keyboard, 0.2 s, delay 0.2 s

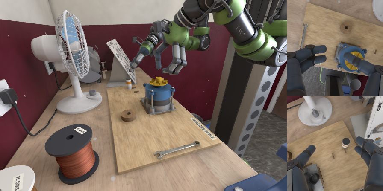R -64 174 701, -64 77 0, 4 4 100, 92, tips 0 -55 146, 12 54 147, -12 53 147. L 55 124 427, -35 93 -10, -43 -7 90, 34, tips 0 26 129, 12 -25 131, -12 -25 130. Base. Camera 322, -2 44 90, 100 3 0

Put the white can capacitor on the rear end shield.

R> a6 f11 w8 i1 e1 j1 x34 thumb 0 7 0 index 0 -8 0 middle 0 -7 0 L> r5 s15 k1 j3
